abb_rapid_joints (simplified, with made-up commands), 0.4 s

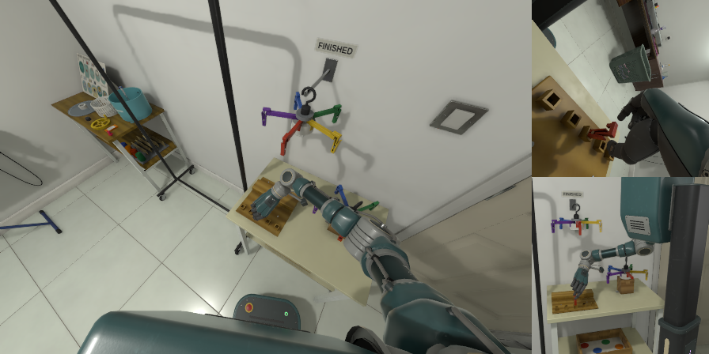R joints 43 14 -66 61 97 -75 -136, 463 87 75, 15 48 -87, -91 41 7, 22, tips 15 21 124, 15 73 126, 6 43 74, -10 40 66, -22 39 59. Torso joints 841. Base. Camera 128 8 788, 60 8 -80, 13 -99 0
MoveAbsJ [43.1,14.1,-65.6,60.5,97.0,-75.0,-136.4], v10, fine, tool0;
g_MoveTo 21.9;
Set_thumb [15.0,21.2,124.4];
Set_index [15.2,72.9,125.5];
Set_middle [6.5,43.3,74.2];
Set_ring [-9.8,40.3,66.0];
Set_little [-21.5,39.1,59.2];
Set_torso [840.9];
Set_base [0.0,0.0,0.0];

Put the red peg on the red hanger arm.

MoveAbsJ [42.8,13.9,-65.7,60.0,96.5,-74.6,-137.0], v20, fine, tool0;
g_MoveTo 11.2;
Set_thumb [15.1,28.5,124.4];
Set_index [15.3,64.6,125.6];
Set_middle [6.4,43.5,74.2];
Set_ring [-9.8,40.3,66.1];
Set_little [-21.3,39.1,59.3];
Set_base [0.0,0.1,0.0];
